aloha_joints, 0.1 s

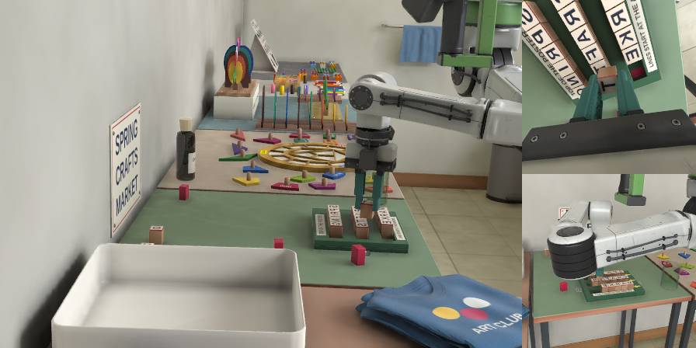R joints -102 81 89 124 -83 -96 -96, 587 220 81, 0 0 -100, -96 27 0, 24. Torso joints 326. Base. Camera 769 1767 508, 2 -97 -24, -100 -3 3
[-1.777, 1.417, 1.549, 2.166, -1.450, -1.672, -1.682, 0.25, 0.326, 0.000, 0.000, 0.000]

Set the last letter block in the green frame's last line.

[-1.901, 1.411, 1.564, 2.204, -1.449, -1.670, -1.806, 0.00, 0.325, 0.000, 0.000, 0.000]
